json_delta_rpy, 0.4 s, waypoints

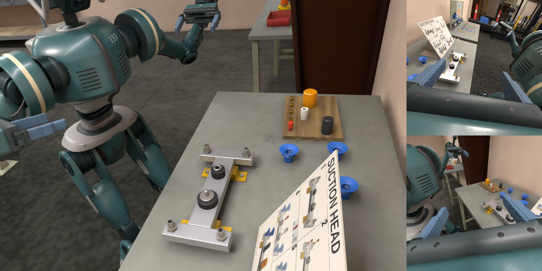R 304 -274 1187, 11 98 -18, 98 -8 20, 110. L 266 274 1214, 38 -90 -23, -92 -39 0, 110. Base. Camera 945 -490 1500, -56 60 -57, 78 61 -13

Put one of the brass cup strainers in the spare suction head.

{"right": {"position": {"x": -0.5, "y": -0.8, "z": -0.1}, "rotation": {"roll": 0.0, "pitch": 0.0, "yaw": 0.1}}, "left": {"position": {"x": -0.6, "y": -0.9, "z": 0.5}, "rotation": {"roll": 0.0, "pitch": -0.1, "yaw": 0.1}}, "base": {"forward": 39.6, "left": 40.1, "turn_left": -9.2}}
